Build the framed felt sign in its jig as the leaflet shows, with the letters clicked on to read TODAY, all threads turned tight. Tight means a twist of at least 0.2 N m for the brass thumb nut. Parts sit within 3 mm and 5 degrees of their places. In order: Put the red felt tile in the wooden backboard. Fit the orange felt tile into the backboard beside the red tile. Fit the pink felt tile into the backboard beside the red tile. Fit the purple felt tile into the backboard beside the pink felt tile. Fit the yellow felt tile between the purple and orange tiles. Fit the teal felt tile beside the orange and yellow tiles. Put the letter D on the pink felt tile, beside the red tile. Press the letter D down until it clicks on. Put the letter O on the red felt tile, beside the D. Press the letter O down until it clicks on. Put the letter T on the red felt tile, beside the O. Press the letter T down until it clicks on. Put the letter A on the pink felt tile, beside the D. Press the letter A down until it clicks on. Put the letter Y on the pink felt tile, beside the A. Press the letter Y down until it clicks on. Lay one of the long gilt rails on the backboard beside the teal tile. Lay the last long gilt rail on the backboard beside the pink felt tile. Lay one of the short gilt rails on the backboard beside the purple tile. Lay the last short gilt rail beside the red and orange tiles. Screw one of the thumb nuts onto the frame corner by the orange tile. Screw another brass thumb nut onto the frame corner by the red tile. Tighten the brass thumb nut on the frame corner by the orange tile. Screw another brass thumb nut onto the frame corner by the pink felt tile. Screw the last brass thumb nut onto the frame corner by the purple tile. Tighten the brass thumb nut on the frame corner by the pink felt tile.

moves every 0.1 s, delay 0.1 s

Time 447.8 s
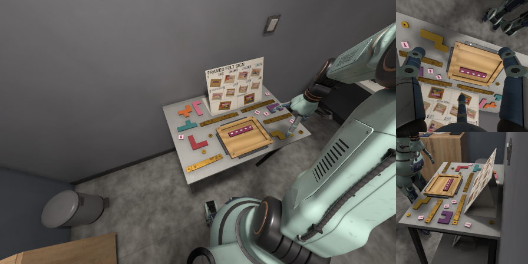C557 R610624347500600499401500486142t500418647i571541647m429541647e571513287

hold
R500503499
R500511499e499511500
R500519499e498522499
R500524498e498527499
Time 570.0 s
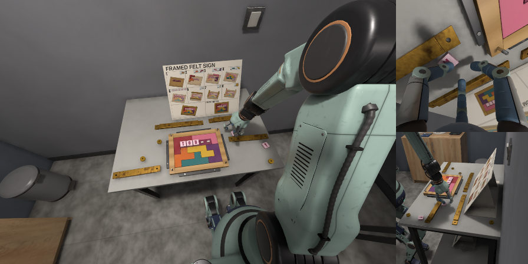C557 R550654357485597519440476576038t500474646i524513646m476513646e555520297

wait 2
Rt500499500
R500501500
R500501503t500499501
R500501510t500498501
R500501514
R500502513
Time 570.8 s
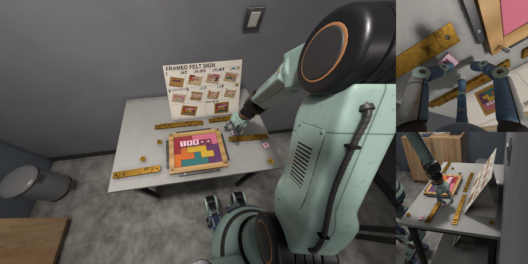C557 R550654359485597519440476577038t500474646i524513646m476513646e555521298

R500501509
Rt500498501
hold
hold
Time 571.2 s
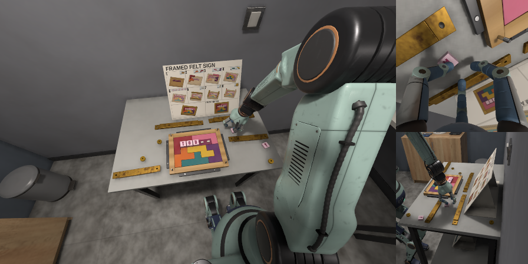C557 R550654362485597519440476577038t500473646i524513646m476513646e555522300

R499496501500502500500t500492501i504503500m496503500
R499490501499505501500t500491501
R501487500496513501500t500496500
R502488498492523500500t500501499
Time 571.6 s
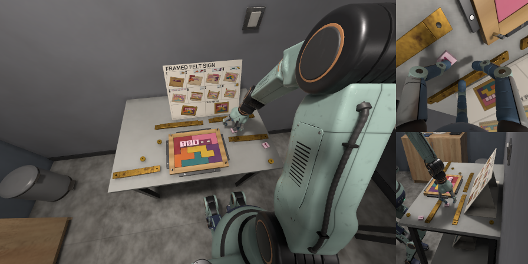C557 R550651362486597518445477580048t500466647i527516646m473515646e555521298

R503491495489534499500
R505494493488540498500
R506498493489538497500
R506502493491533496500
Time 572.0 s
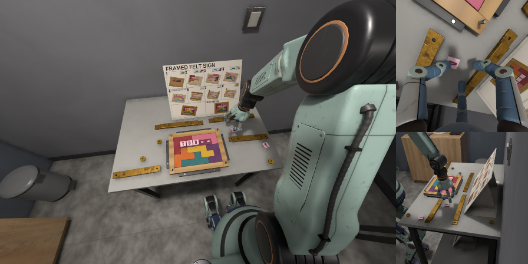C557 R552647360495600507493492599048t500468646i528516646m473516646e553520297

R504506496495522497500
R501508498497512498500
R500506499
R500502500500501500500
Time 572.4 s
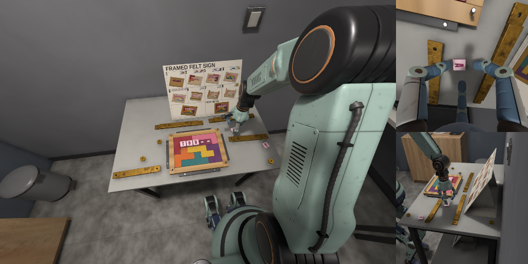C557 R554650358500600501521499598048t500468646i528516646m473516646e552522299

hold
hold
R501504498
R502509497
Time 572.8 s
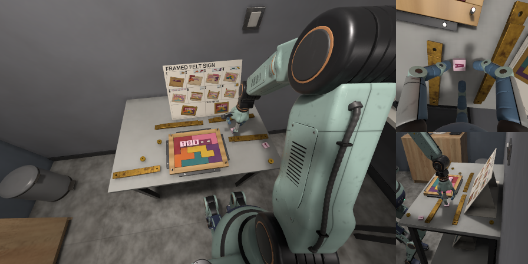C557 R554650358500600501521499598048t500468646i528516646m473516646e552522299

R502513497
R501515498
R501514499
R500510500
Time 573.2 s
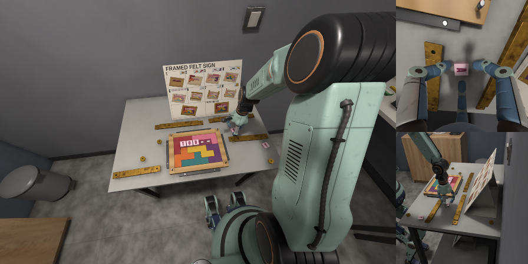C557 R554656357500600501521499598048t500468646i528516646m473516646e553524302

R500506500
hold
hold
hold
Rt500511500i490494500m510494500
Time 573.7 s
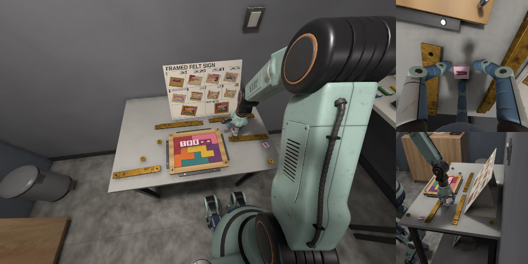C557 R554658357500600501521499598048t500468646i528516646m473516646e553526304

hold
Rt500512500i490494500m510494500
Rt500501499i498499499m501499499
Rt500503497i495496496m504498497
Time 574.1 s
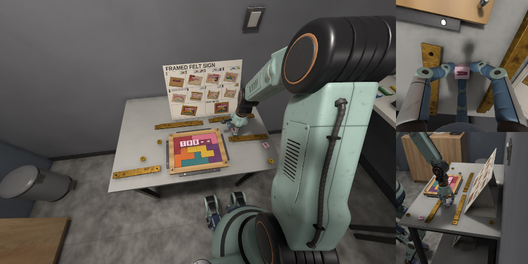C557 R554658357500600501521499598032t500476647i521513648m480511647e553526303

Rt500506496i491493494m507496495
R500495500t500505498i494495497m505497498
R500485500
R492476496500501500500i495495498m503498499
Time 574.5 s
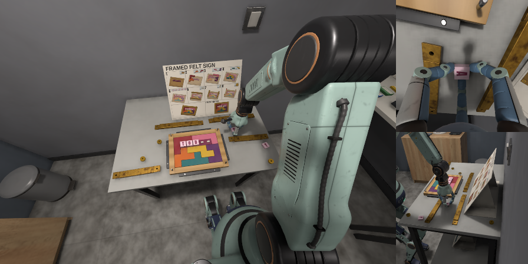C557 R554656356500600501521499598031t500476646i520513646m481511645e553525303

R479469490500502500500m504498498
R464471484499504500500
R452482478499505500500
R445491475500506500500t500507498i493494497m505498498
